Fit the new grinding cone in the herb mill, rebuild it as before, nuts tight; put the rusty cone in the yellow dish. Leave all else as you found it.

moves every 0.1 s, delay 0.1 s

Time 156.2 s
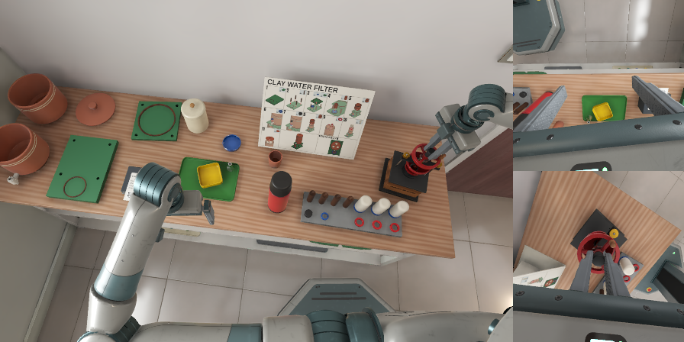C566 R637727364500600500533500406022e713663324 L454712304500600500400500498128e429681232

R501499499500434500500
R501499498500434500500e497503502
R501499498500434500500
R501499498500434500500
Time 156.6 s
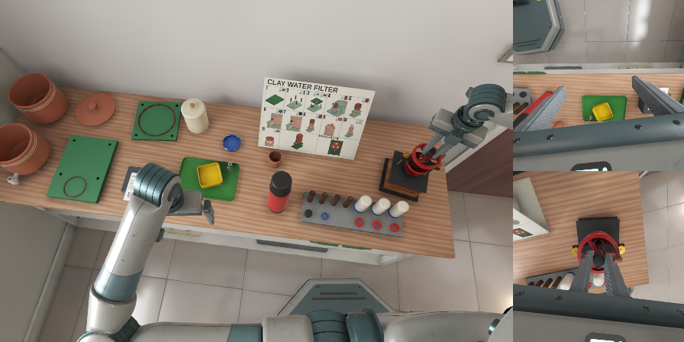C566 R637727364500600500592500460022e713665324 L454712304500600500400500498128e429681231

R501499498500434500500
R501499498500434499500e498505502
R501499498500434499500
R502499498500433500500e497502502
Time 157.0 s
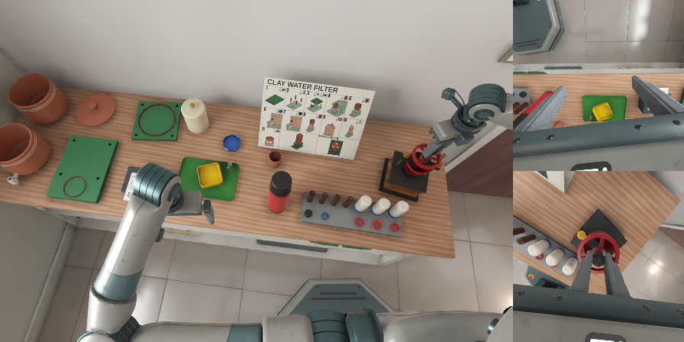C566 R637727364500600500592500540022e713666325 L454712304500600500400500498128e429681232

R502499498500433500500
R502499499500434500500
R502499499500434499500
R502499499500434500500e497502502
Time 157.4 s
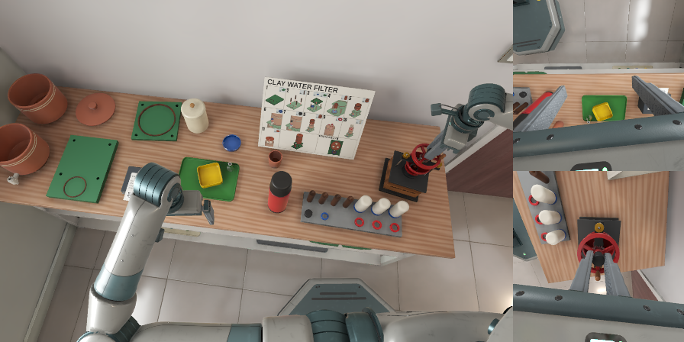C566 R637727364500600500523500597022e713668325 L454712304500600500400500498128e429681231

R502499499500434500500
R502499499500434500500
R502499499500434500500
R502499499500434500500e499503501
